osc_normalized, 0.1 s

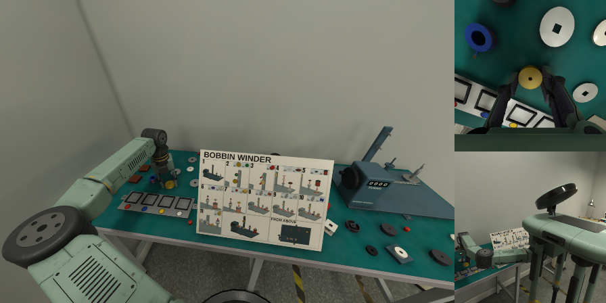R 694 353 21, 0 0 -100, 51 -86 0, 42. Base. Camera 243 12 557, 80 11 -58, 14 -99 0

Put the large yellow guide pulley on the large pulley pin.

[0.001, -0.006, 0.094, 0.000, 0.000, 0.000, 0.44, 0.000, 0.000, 0.000]
